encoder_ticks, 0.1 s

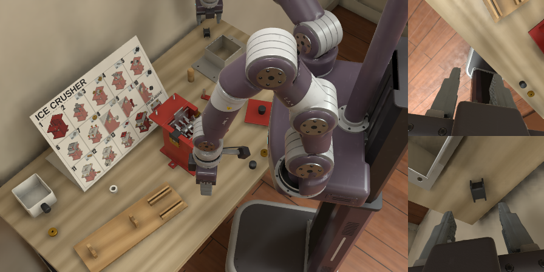R joints 42 58 19 72 -27 21 -124, 424 -564 85, 6 -27 -96, 96 27 -2, 62. L joints 6 7 18 138 0 17 0, 291 209 243, 0 0 -100, 10 -100 0, 44. Torso joints 824. Base. Camera 186 820 1364, 10 -55 -83, -98 -18 0
2526,2711,2259,2862,1746,2282,637,62,2111,2125,2250,3620,2051,2242,2047,44,824,0,0,2048

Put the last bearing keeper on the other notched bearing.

2530,2726,2267,2840,1707,2270,665,62,2112,2126,2250,3620,2049,2242,2048,44,824,0,0,2048
